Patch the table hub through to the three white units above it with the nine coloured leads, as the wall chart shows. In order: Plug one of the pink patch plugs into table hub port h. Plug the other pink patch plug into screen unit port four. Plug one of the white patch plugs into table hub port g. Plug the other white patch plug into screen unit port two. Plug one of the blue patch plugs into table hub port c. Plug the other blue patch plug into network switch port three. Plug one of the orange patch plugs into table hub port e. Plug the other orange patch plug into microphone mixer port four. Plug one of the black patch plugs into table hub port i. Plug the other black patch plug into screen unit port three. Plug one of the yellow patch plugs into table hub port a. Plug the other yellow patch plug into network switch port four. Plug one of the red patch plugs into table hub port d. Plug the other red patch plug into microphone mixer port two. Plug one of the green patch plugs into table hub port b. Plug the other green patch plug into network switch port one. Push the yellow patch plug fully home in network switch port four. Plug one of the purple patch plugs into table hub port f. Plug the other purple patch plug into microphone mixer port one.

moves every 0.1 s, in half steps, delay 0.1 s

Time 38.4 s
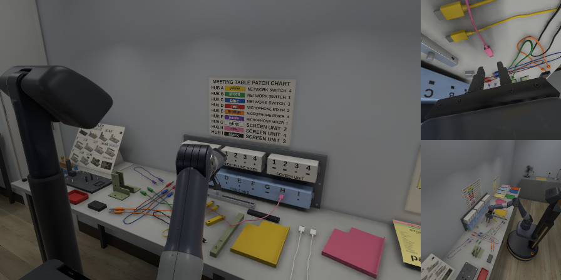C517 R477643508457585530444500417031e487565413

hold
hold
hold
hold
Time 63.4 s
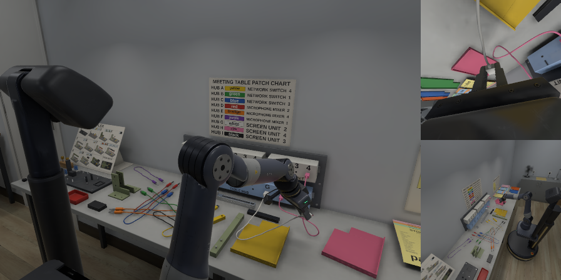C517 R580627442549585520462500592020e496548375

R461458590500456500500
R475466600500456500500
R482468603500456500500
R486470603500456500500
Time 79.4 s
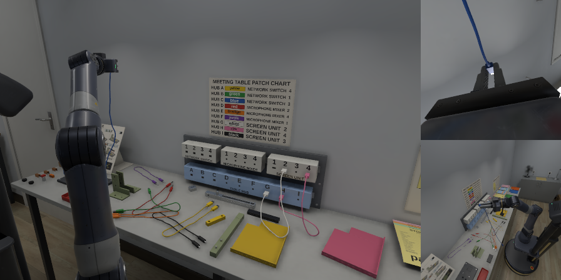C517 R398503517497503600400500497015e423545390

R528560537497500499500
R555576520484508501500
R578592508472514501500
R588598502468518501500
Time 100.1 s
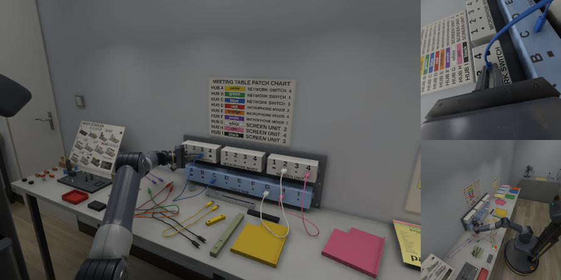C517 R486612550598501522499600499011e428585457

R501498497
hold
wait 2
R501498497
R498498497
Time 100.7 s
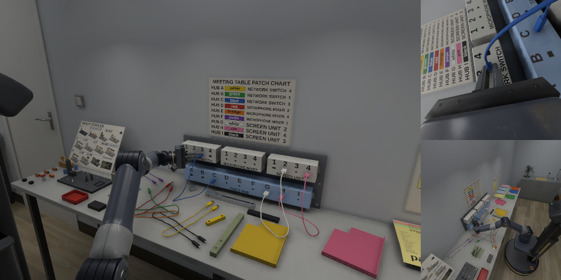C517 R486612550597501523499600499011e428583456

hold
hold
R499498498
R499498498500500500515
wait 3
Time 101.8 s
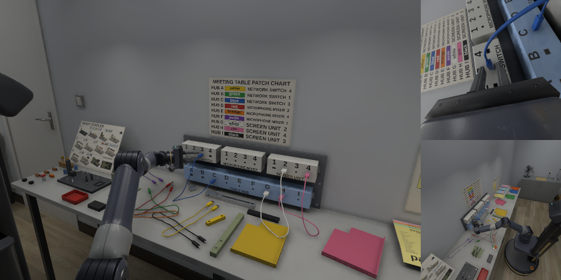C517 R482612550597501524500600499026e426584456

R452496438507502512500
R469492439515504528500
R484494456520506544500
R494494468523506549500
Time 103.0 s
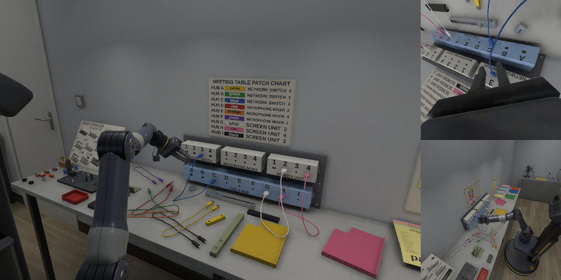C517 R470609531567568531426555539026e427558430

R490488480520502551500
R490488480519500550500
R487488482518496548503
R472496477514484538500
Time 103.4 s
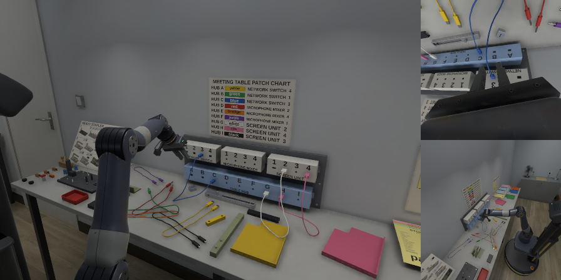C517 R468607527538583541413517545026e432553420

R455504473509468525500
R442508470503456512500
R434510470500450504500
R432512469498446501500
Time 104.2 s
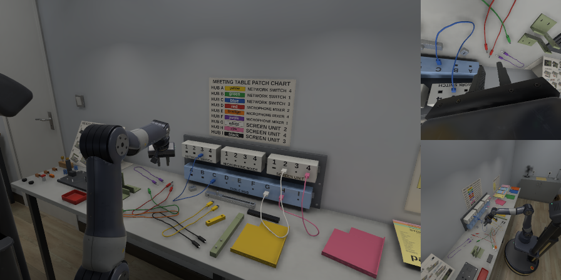C517 R442610515490585552402500480029e431547403

R434516465500446500500
R433522464497446499500
R433528464497446499500
R435536463500444500500
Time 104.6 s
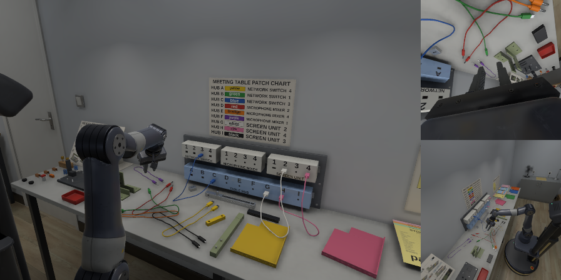C517 R427615507470585543418500443029e430546400

R435542463500444500500
R436550462500446500500
R439554462500448500500
R438558461500446500500
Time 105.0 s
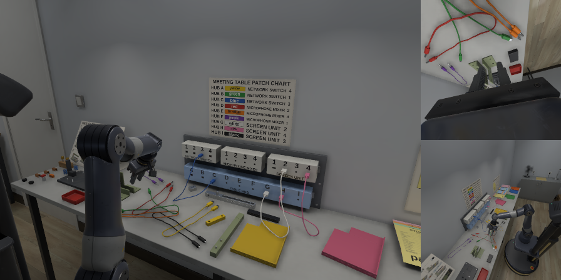C517 R411626498454585526452500412029e429547404

R438560461500446500500
R441558461500448500500
R442556463500448500500
R452546468500456500500
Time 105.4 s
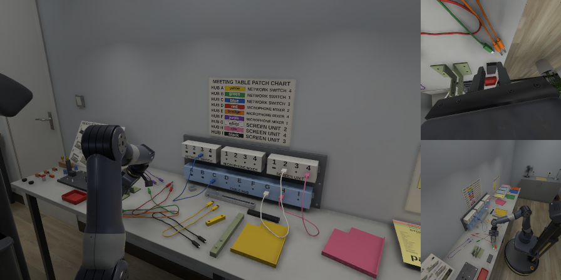C517 R399638491448585508485500401029e427549410

R466534476498468501500
R482518485500482500500
R494506494
hold
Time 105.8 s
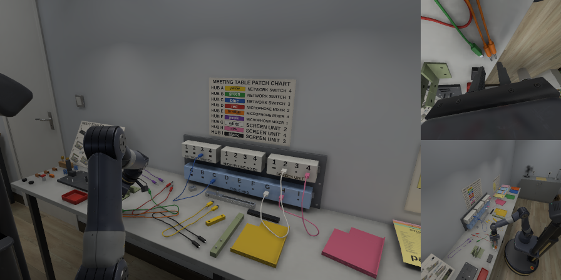C517 R392644487447585497506500400029e425551416

hold
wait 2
R503498501
hold
hold
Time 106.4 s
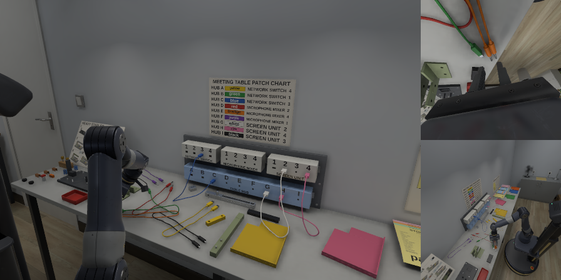C517 R393644487447585497506500400029e425551416

hold
R520514502500502500484
R536528506500504500500
R545534505498506501500
R543536504
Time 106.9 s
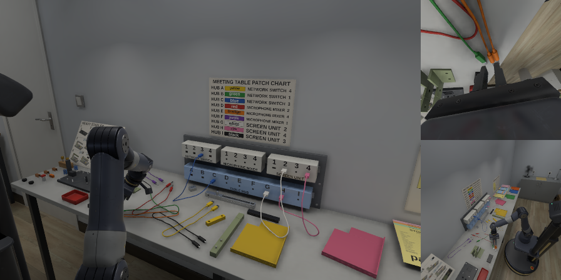C517 R398648488447585498504500400013e427552418

R533538503500504500500
R518536503
R507528500
R503520498
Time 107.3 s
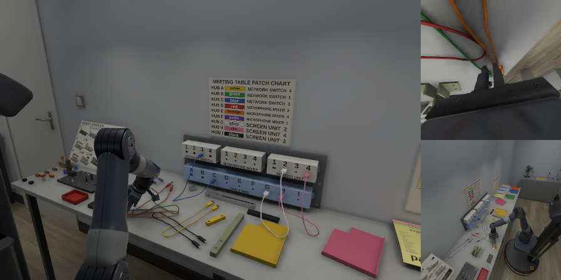C517 R404657489447585499501499400013e430555423

R502510499
R501508497502500499487
hold
hold
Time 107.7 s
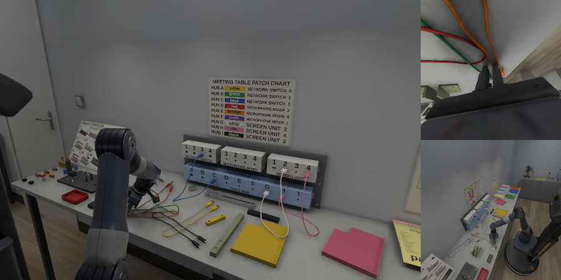C517 R404657488446584499502500400006e430555423

R500508504
hold
hold
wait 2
R500504500
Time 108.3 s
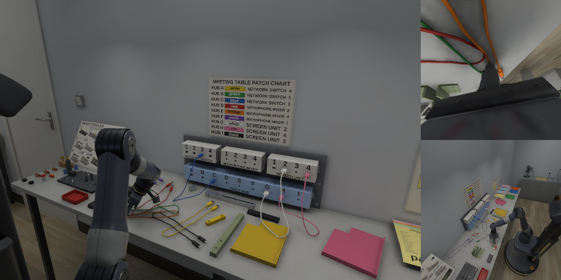C517 R404657488446584499502500400000e430555423

R502500499502500499513
hold
hold
hold
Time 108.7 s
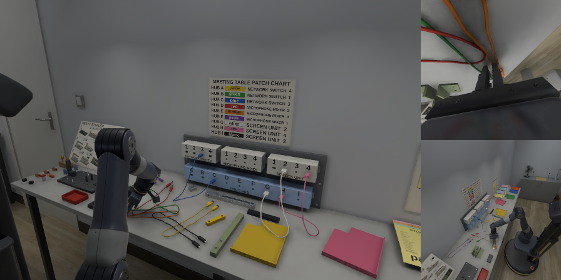C517 R404657489446584500502501400013e430554423

R500502496
R500504496
R500508496
hold
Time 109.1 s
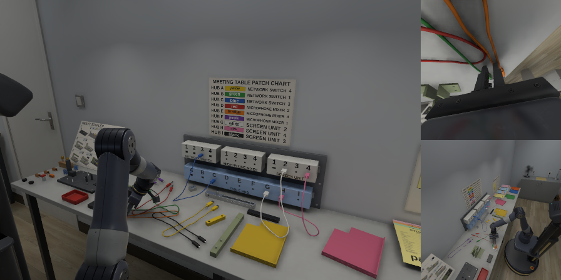C517 R404657489447585500502501400013e430554423

R500506496497500499487
hold
hold
hold
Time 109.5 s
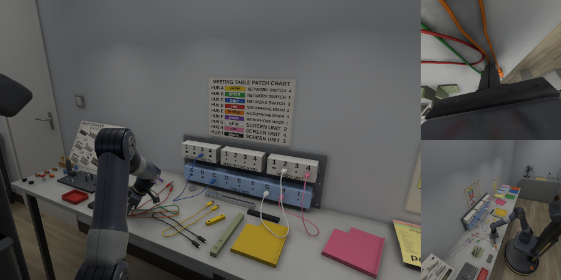C517 R404657488446584499502500400000e430555423

hold
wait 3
R500498500
R500490500502500499513
R500486500
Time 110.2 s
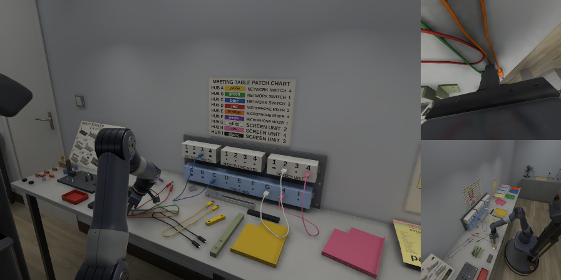C517 R404657488447585499502499400000e430554422

R500482500
R500488500
hold
R501498497
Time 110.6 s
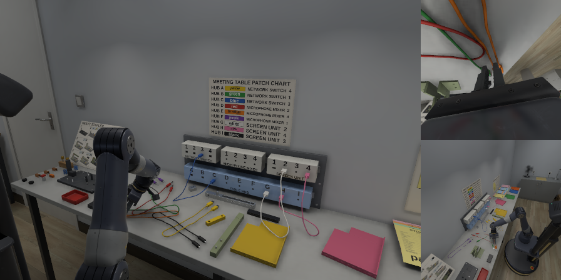C517 R404654489447585499502500400013e429554421

hold
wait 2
R501506497
R501514497
R501518497
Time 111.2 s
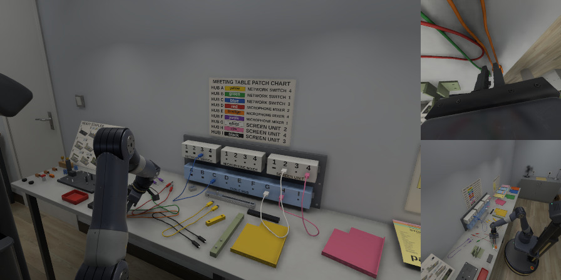C517 R404655488447585499502500400013e429554422

R500516500
R500510500
hold
hold
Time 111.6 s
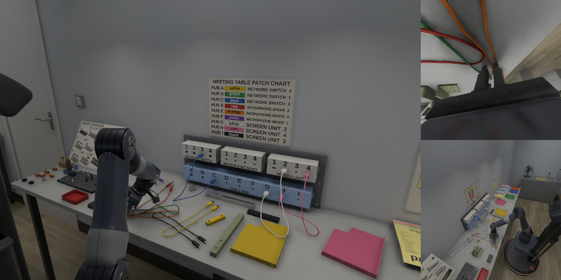C517 R404657488447585499502500400013e430554423

R500504500
R502502499
R500502496
R500502493
R501502490
R500502488
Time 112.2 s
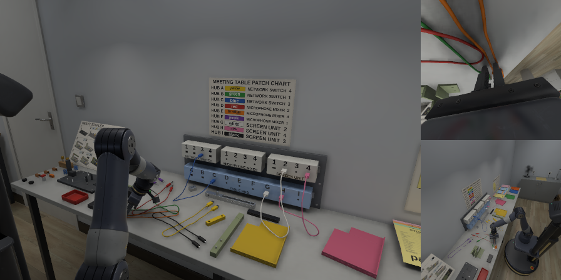C517 R404657488447585499502500400013e430554422

R501496490
R501492494
R500492504
R500496512
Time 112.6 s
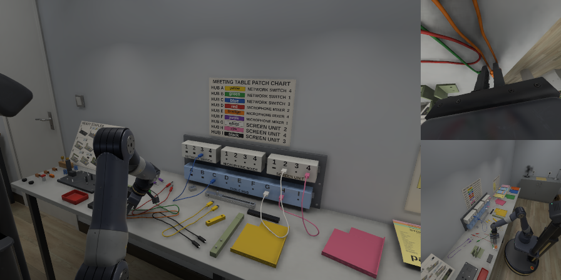C517 R404656487447585499502500400013e429554421

R500502507
R501506502
R500508500
R500508500
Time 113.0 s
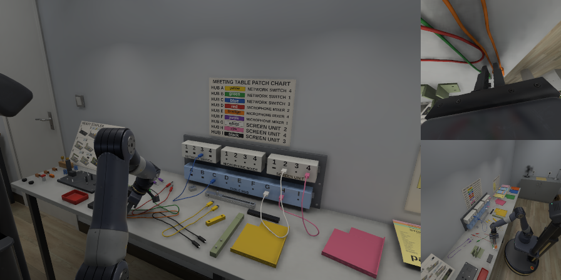C517 R404657488447585499502500400013e429554423

R501506497
hold
hold
R501502497500500500487
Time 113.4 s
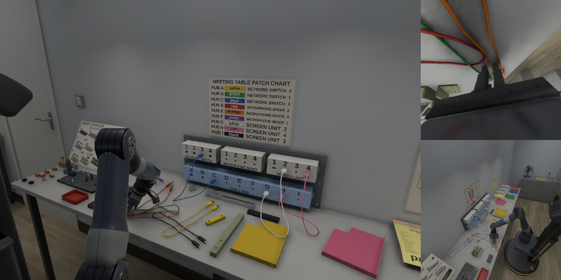C517 R404658488447585499502500400013e430554423

hold
hold
R501502502
hold
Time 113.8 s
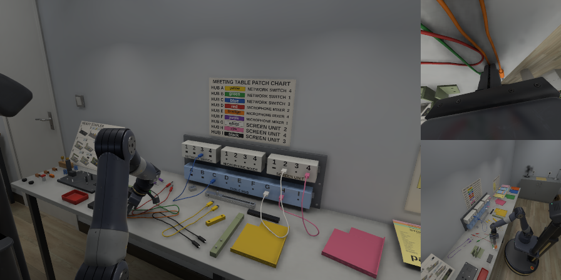C517 R404658488447585499502500400002e430554423

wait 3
R501480502
R500458504500502500500
R503452517500506500500
R507460534500512500500
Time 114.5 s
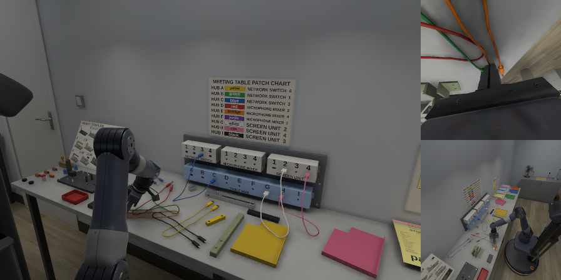C517 R404652489447585499501500400002e429553420

R511478552500520500500
R513496563500524500500
R513508567501524502500
R512516558501522502500
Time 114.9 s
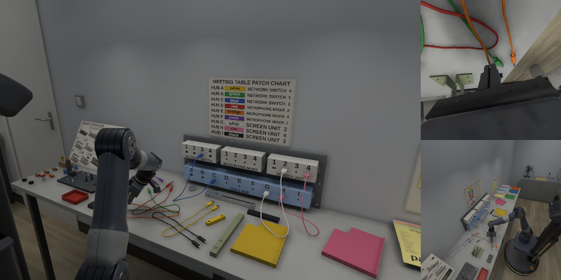C517 R406649499447585506488499401002e430555423

R512526535500514500500
R511534514502506499500
R510534501
R507526496500500500528
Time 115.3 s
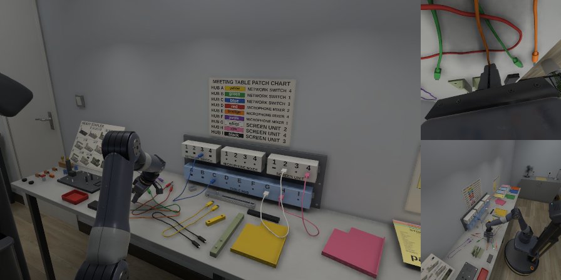C517 R408655508448585512477500403002e431559431

R505512497
hold
hold
hold
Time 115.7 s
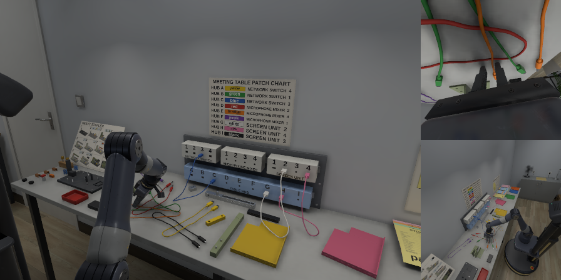C517 R409658508448585512477500403026e432560432

hold
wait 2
R487500498500502500500
R477500500
R469500503500502500500
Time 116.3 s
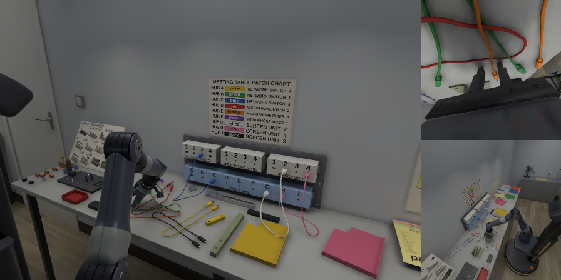C517 R407658508448585512476500403030e431560432

R472500503500504500500
R470500504
R472500503501502502500
R474500504501504502500
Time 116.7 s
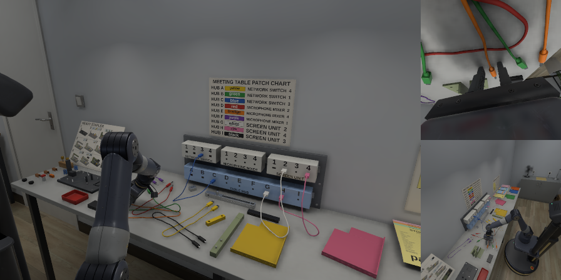C517 R402658509449585513475499403030e429560432

R476500503
R483500503
R494500501502500499470
hold
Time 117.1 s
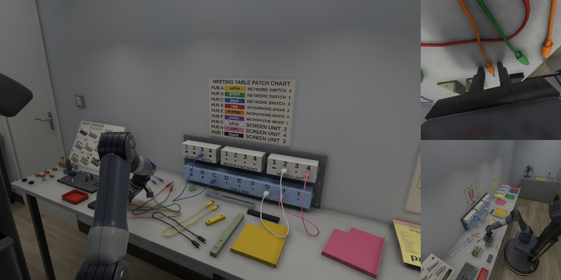C517 R398658510449585514473499404030e427560432

hold
hold
hold
hold
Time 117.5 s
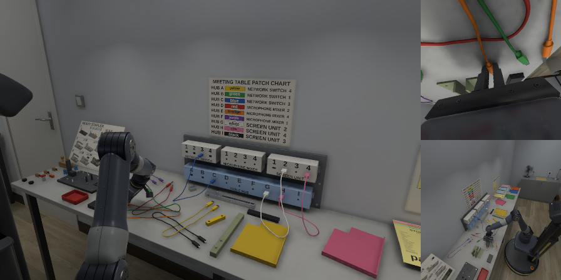C517 R397658510449585514473500404012e427560432

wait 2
R506468499500504500500
R510436496500506500500
R511414495500510500500
R511406498500516500500
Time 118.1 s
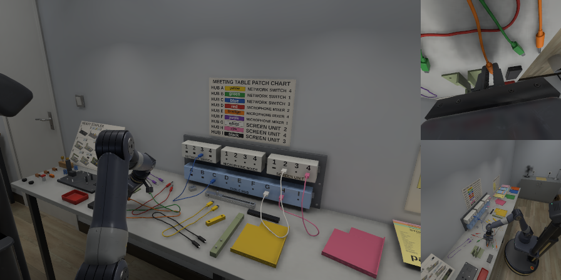C517 R399649510450585516470500405012e427557428

R512390500501526502500
R514378501501536502500
R521374496501542502500
R527376495502542503500
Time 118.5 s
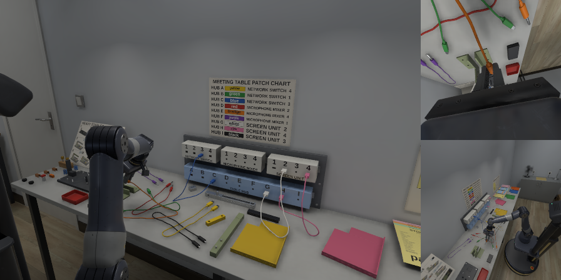C517 R402625510454585527450500414012e427551415

R538376493503540505500
R547382492503540505500
R555382490505540504500
R558386488506538506500
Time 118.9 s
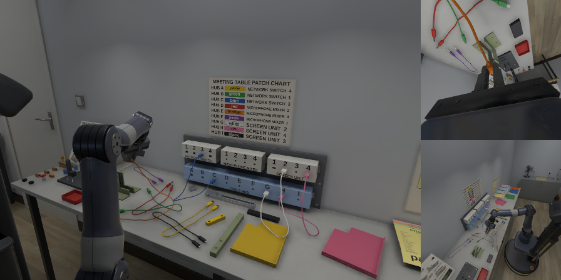C517 R410598509462583542425500433012e427546401

R563388487509536506500
R565388488511536507500
R563390492514536508500
R561390493519534507500
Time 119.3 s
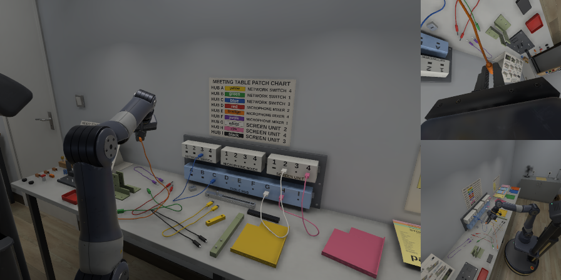C517 R426571506474576559409500460012e428545390

R554400493520530506500
R546414495520526506500
R540422496522524505500
R538422498524522504500
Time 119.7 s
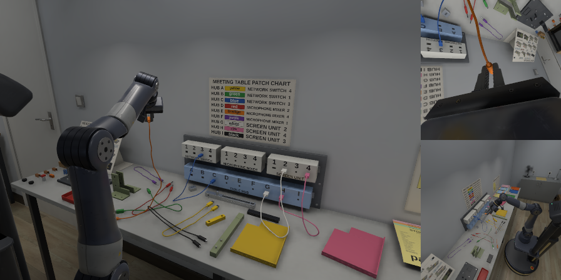C517 R435553505483567573403500477012e427544386

R538420498526522505500
R539420499528522504500
R539418499529522501500
R537418499529522501500
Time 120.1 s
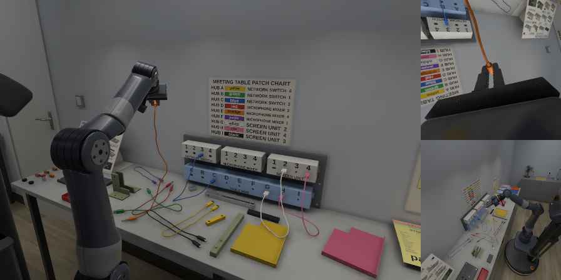C517 R444533505496548587400500496012e426544382

R537418499532522502500
R538418498532522499500
R538418498533522496500
R538416498533522496500
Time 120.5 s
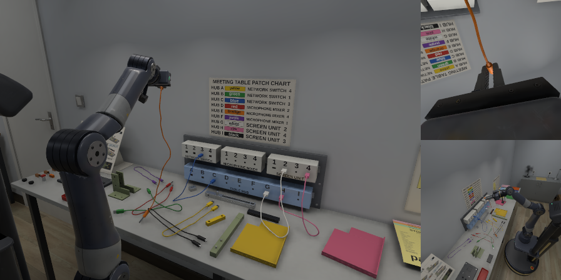C517 R452518505510529595401500510012e426544380

R537416496532522494500
R537420496531522493500
R532430494526520493500
R526446496520514495500
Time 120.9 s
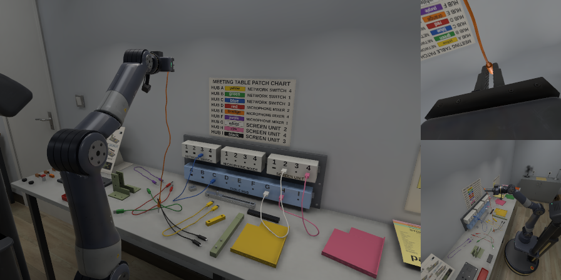C517 R460498504528504596404500528012e426544381

R515470498512508497500
R506490499
R501498497
hold
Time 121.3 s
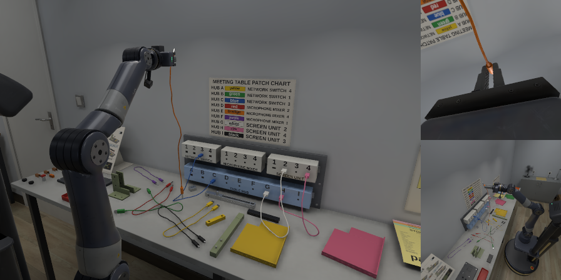C517 R462495504532499595405500532012e426544382

hold
hold
R502500499
R502502499
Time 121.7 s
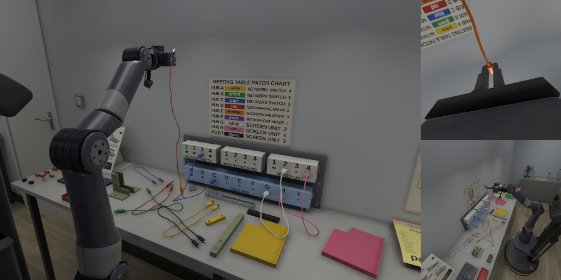C517 R462495504531499595405500531012e426544382

hold
hold
hold
hold
